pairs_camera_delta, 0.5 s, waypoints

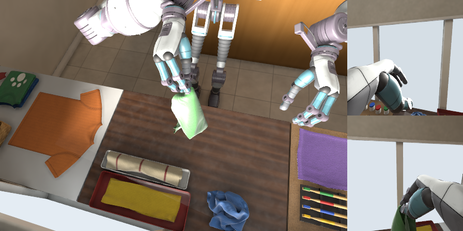R 30 -78 574, 35 85 40, -59 53 -61, 0, tips 22 50 153, 31 65 155, 6 59 153. L 344 -12 627, -48 75 46, -19 -60 78, 46, tips 22 -25 153, 30 -91 155, 6 -92 155. Base. Camera 1812, -7 -45 -89

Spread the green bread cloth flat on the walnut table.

R: position x=-14 y=-14 z=-32 rotation rx=+3.7 ry=-14.2 rz=+8.8 grip=+1 thumb thumb_x=+3 thumb_y=+28 thumb_z=-12 index index_x=-2 index_y=-20 index_z=-9 middle middle_x=+1 middle_y=-9 middle_z=-4 | L: position x=-23 y=-7 z=+32 rotation rx=+4.1 ry=-14.8 rz=+3.1 thumb thumb_x=+0 thumb_y=+0 thumb_z=+0 index index_x=+0 index_y=+0 index_z=+0 middle middle_x=+0 middle_y=+0 middle_z=-1 | base forward=+0 left=+0 turn_left=+0.0
